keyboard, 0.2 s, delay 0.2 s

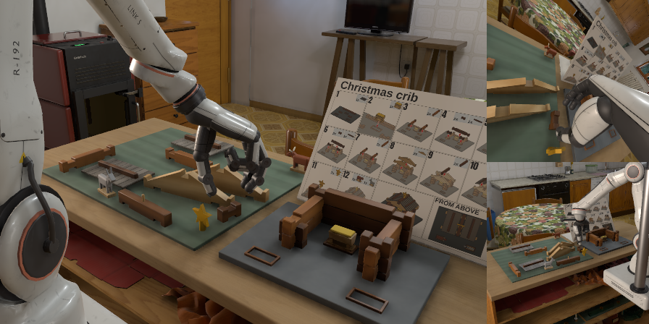R -23 416 853, 3 99 -11, 94 1 35, 57, tips 21 27 177, 34 106 178, 9 106 178, -14 57 94, -30 55 84. Base. Camera 502, 0 39 92, 100 -1 0

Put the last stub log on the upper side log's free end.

> f8 k1 q8
